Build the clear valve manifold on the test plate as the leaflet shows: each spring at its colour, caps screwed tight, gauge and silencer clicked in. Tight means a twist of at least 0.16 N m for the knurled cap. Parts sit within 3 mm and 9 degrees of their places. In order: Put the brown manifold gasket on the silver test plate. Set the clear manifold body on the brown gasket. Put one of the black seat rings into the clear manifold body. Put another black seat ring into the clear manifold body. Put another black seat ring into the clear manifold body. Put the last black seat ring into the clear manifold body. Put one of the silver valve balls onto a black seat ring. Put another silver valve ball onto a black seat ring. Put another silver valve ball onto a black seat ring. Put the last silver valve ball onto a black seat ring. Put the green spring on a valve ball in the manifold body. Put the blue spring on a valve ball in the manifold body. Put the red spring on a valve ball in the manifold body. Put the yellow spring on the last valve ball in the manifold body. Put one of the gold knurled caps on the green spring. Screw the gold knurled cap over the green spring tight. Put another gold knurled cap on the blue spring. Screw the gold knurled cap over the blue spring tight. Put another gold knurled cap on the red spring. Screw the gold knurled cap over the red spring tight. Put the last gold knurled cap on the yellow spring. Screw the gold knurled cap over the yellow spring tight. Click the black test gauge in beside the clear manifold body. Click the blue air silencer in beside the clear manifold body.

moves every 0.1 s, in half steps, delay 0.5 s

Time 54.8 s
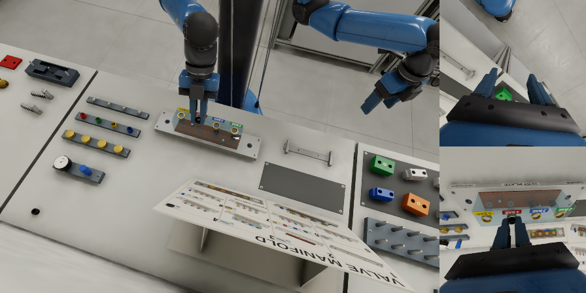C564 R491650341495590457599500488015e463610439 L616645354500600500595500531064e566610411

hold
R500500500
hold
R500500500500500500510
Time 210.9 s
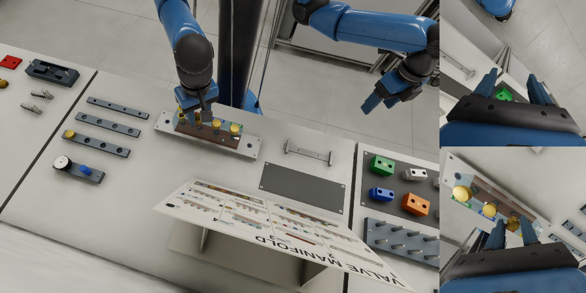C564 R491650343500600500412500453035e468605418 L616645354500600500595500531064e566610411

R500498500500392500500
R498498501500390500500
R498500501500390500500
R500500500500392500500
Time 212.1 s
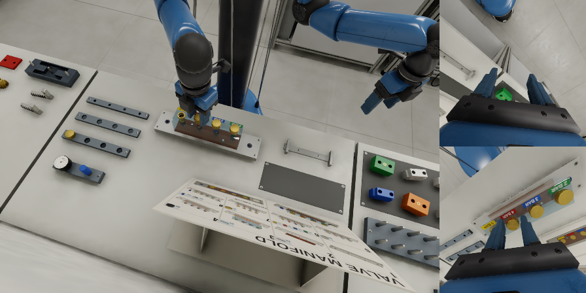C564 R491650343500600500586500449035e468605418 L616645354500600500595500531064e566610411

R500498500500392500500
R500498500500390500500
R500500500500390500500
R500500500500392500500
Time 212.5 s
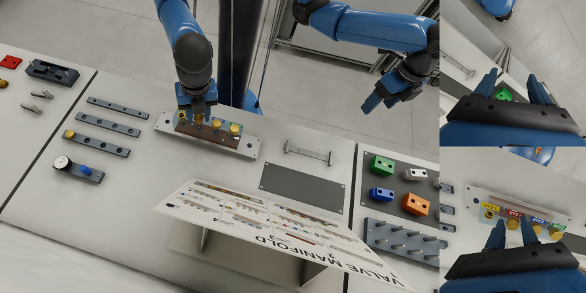C564 R491650343501600500595499530035e468605418 L616645354500600500595500531064e566610411

R500498500500392500500
R500498500500390500500
R500500500500390500500
R500500500500392500500
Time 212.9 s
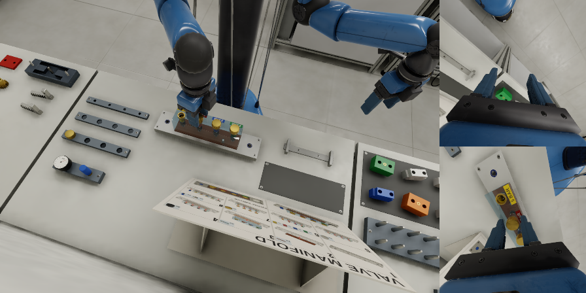C564 R491649343500600500542500591035e468605418 L616645354500600500595500531064e566610411

R500500500500392500500
R500498500500390500500
R500498500500390500500
R500500500500416500500
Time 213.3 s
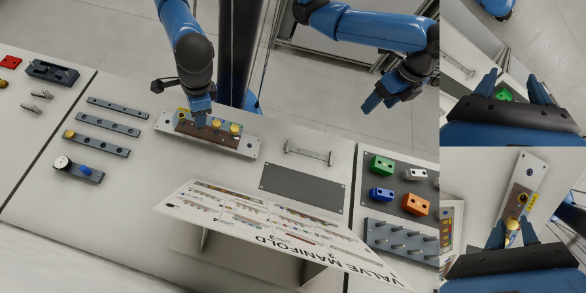C564 R491649343500600500461500592035e468605418 L616645354500600500595500531064e566610411

R498500501500460500500
hold
hold
R501500502499502498466
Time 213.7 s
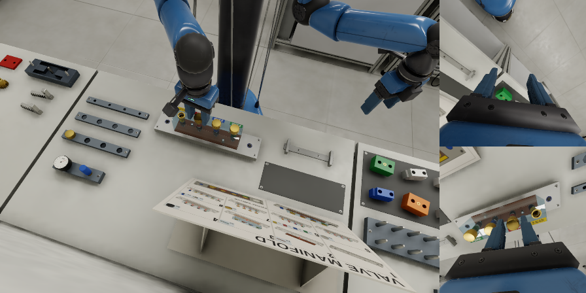C564 R491649343500600500406499534035e468605418 L616645354500600500595500531064e566610411

hold
R500500500500500500500
hold
hold
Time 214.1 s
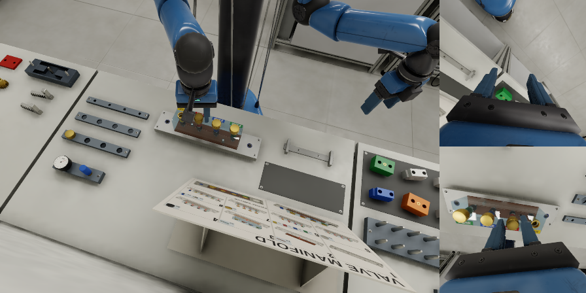C564 R491649343499600500400500495035e468605418 L616645354500600500595500531064e566610411

hold
hold
hold
R500500500500546500500
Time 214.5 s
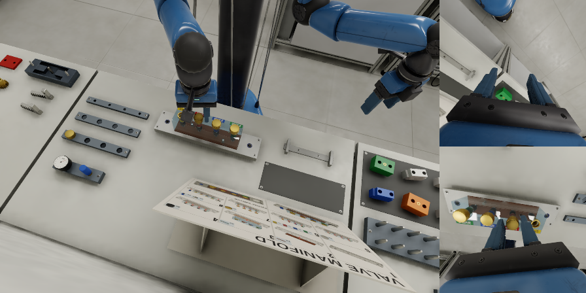C564 R491649343500600500400500496033e468605418 L616645354500600500595500531064e566610411

R500500500500592500500
R500500500500608500500
R500500500500608500500
R500500500500610500500
R500500500500610500500
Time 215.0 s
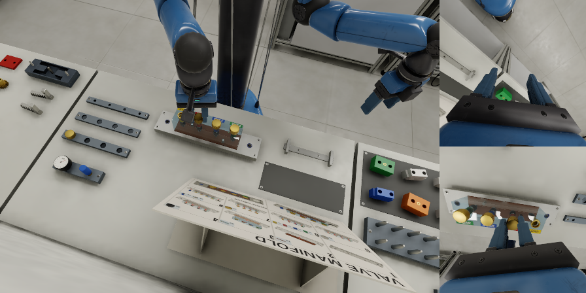C564 R491649343500600500400500500024e468605418 L616645354500600500595500531064e566610411

R500500500500608500500
R500500500500608500500
R501500502500610500500
R501500502500610500500
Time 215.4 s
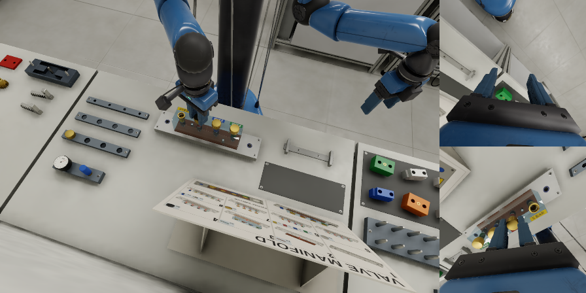C564 R491649343500600500432500573025e468605418 L616645354500600500595500531064e566610411

R501500502500610500500
R501500502500608500500
R501500502500608500500
R501500502500610500500
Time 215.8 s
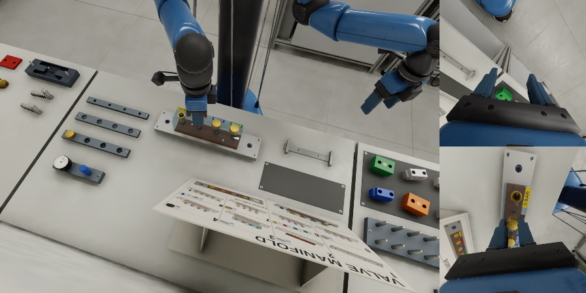C564 R491649343500600500508500600025e468605418 L616645354500600500595500531064e566610411

R501500502500610500500
R501500502500608500500
R501500502500610500500
R501500502500610500500
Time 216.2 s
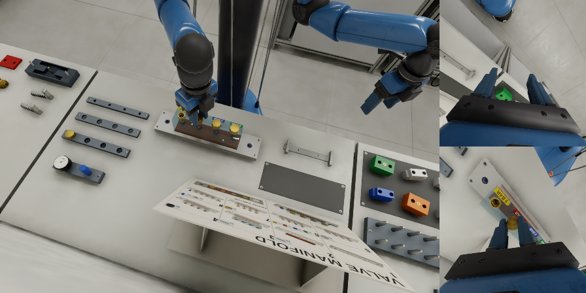C564 R491650343500600500579500561025e468605418 L616645353500600500595500531064e566610411

R501500502500610500500
R501500502500610500500
R501500502500608500500
R501500502500608500500
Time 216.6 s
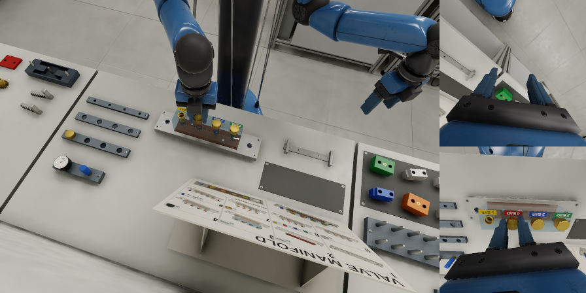C564 R491650343500600500598500483025e468605418 L616645353500600500595500531064e566610411

R501500502500610500500
R501500502500610500500
R501500502500608500500
R500500500500608500500
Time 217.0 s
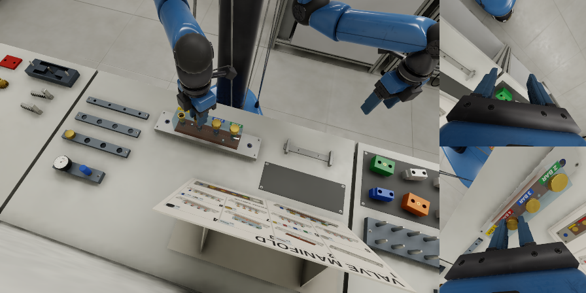C564 R491650343500600500553500415025e468605418 L616645353500600500595500531064e566610411

R500500500500610500500
R500500500500602500510
R500500500500564500500
hold
